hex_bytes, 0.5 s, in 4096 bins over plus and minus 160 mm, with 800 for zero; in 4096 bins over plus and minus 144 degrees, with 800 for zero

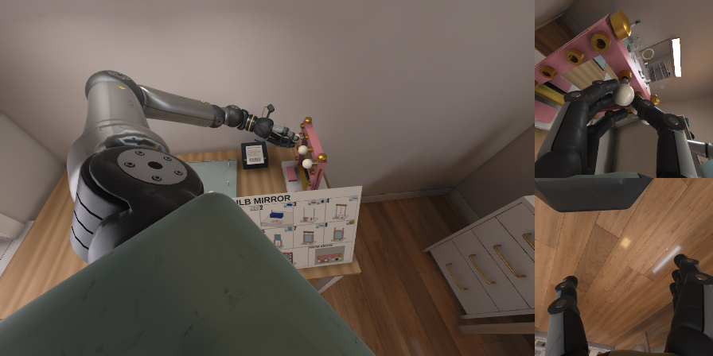R 263 1117 -313, 8 99 -9, 73 1 69, 126, tips 0 -79 143, 23 77 145, 0 78 144, -23 78 145. L 94 510 563, 94 25 -25, 9 -85 -51, 22, tips 0 19 145, 23 -16 147, 0 -21 147, -23 1 143. Base. Head 49 53. Camera 1528, 0 80 60, 100 0 0

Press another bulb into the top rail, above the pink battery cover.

80080080080080080000080080080080080080080080080080080080081C7F8838800800800F1F800800800800800800800800800800800800800800800800800
